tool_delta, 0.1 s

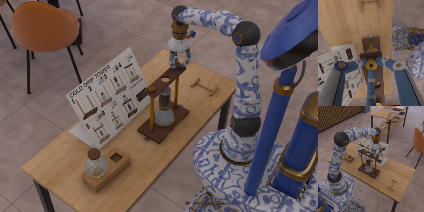R 99 1132 1370, 0 100 0, 27 0 -96, 23, tips 0 -20 146, 18 10 146, -15 10 146. Base. Camera 1435, 1 71 70, 100 -1 0

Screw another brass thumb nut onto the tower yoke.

R499500501500500516485t501512494i479489488m518491490 B500500500
